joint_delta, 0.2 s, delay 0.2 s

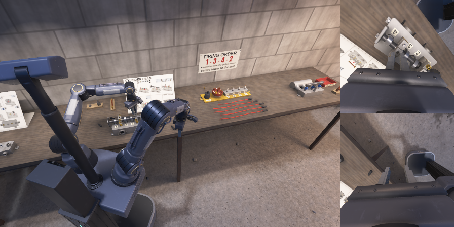R joints 29 11 9 105 -24 59 -100, 381 -387 185, 0 0 -100, -100 -1 0, 40. L joints 6 67 63 78 -69 88 -51, 513 3 148, 0 0 -100, -91 40 0, 13. Torso joints 577. Base. Camera -348 -550 1037, 70 22 -68, 28 -96 -2

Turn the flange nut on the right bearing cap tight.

L502504492456500507457506 B500500500
